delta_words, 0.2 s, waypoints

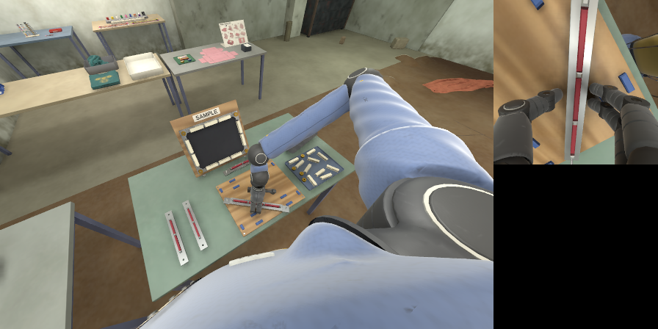R 51 838 372, -1 100 -1, -14 -1 -99, 46, tips 0 -35 176, 15 33 178, -15 33 178. Base. Camera 872, 0 80 60, 100 0 0

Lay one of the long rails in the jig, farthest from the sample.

R down 1 tipaway 0 close 7t500503500i500496500m500495500 B500500500
